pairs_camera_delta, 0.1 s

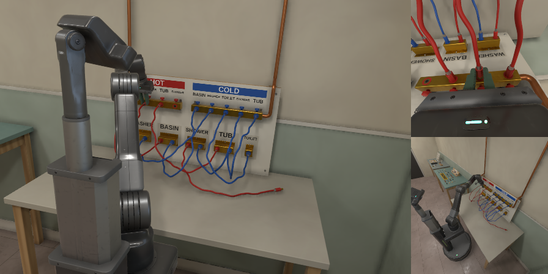R -309 -179 1591, 4 71 70, -97 -14 19, 16. Base. Camera 1531, 6 -94 -34

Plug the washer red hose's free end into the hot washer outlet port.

position x=+1 y=-2 z=+5 rotation rx=+0.1 ry=+0.0 rz=+0.0 grip=-16 | base forward=+0 left=+0 turn_left=+0.0
